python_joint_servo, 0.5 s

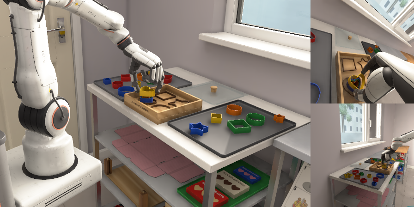R joints -13 -9 125 -61 66 71, 517 -16 930, 1 -1 -100, 58 -81 2, 36, tips 22 27 177, 22 108 178, 9 61 104, -14 57 93, -30 55 83. Torso joints 384. Base. Camera -435 -804 1391, 72 57 -39, 63 -78 3
arm.servo_j([-0.227, -0.165, 2.181, -1.065, 1.152, 1.247])
arm.gripper.move(0.036)
arm.move_thumb(0.022, 0.027, 0.177)
arm.move_index(0.022, 0.108, 0.178)
arm.move_middle(0.009, 0.061, 0.104)
arm.move_ring(-0.014, 0.057, 0.093)
arm.move_little(-0.030, 0.055, 0.083)
torso.move(0.384)
base.move(0.000, 0.000, 0.000)

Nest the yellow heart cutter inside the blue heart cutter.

arm.servo_j([-0.223, -0.176, 2.231, -1.062, 1.085, 1.328])
arm.gripper.move(0.034)
arm.move_thumb(0.022, 0.029, 0.177)
arm.move_index(0.022, 0.106, 0.178)
arm.move_middle(0.009, 0.061, 0.103)
arm.move_little(-0.030, 0.056, 0.083)
